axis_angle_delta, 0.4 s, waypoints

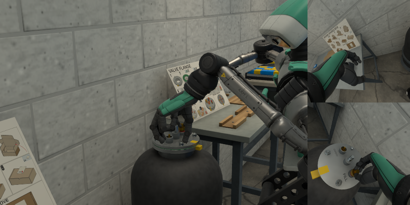R 499 -174 73, 0 0 -100, 90 44 0, 7, tips 14 35 124, 24 57 125, 6 57 124, -10 42 56, -22 42 51. L 338 399 232, 0 -1 -100, -99 -17 0, 44, tips 15 -17 125, 24 -76 125, 6 -77 125, -10 -40 66, -22 -39 60. Base. Camera 43 1247 567, 37 -89 -26, -93 -37 -3

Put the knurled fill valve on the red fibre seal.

right position: 0.0 0.1 -0.1; rotation: 0.00 0.01 -1.00 31.2; gripper: 0.0; thumb: 0.3 1.7 -0.5; index: -0.2 -0.7 -0.2; middle: 0.0 -0.4 -0.1; ring: 0.0 0.1 0.0; little: 0.0 0.0 0.0
left position: 0.1 0.0 0.0; gripper: 4.4; thumb: 0.0 0.0 0.0; ring: 0.0 0.0 0.0; little: 0.0 0.0 -0.1
base: 0.0 0.0 0.0
